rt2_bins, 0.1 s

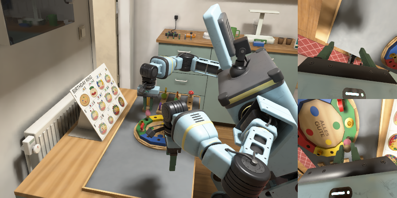R 570 -71 120, -1 0 -100, 100 1 -1, 21. L 391 354 150, 0 1 -100, 26 -96 -1, 80. Base. Camera 330 1111 781, 18 -88 -45, -98 -21 3

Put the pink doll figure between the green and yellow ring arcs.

0 128 128 128 128 128 128 254 128 128 128 128 128 128 70 128 128 128
